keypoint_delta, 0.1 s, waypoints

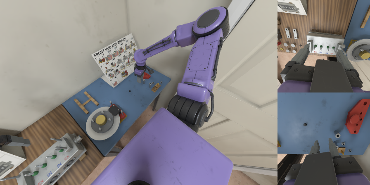R 12 552 493, -1 100 -1, 47 1 88, 34. L -485 416 1, 0 100 0, 70 0 72, 94. Base. Head -46 56. Camera 660, 0 83 56, 100 0 0

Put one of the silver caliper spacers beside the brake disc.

R533517547493501507512500495 L501499501 B500500500 E501500
